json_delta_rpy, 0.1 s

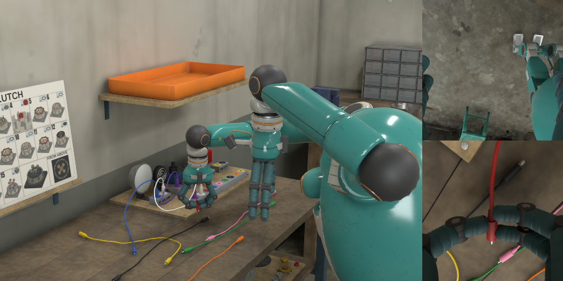R 528 -180 66, 3 -10 -99, -91 -42 1, 3, tips 0 -12 130, 12 8 130, -12 9 131. L 233 371 325, 0 0 -100, 0 -100 0, 126, tips 0 75 145, 12 -74 147, -12 -74 147. Base. Camera 58 1482 752, 24 -93 -26, -97 -25 0

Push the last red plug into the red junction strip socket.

{"right": {"position": {"x": -1.6, "y": -6.8, "z": 3.1}, "rotation": {"roll": -2.8, "pitch": -1.5, "yaw": 5.8}, "grip": 0.00}}
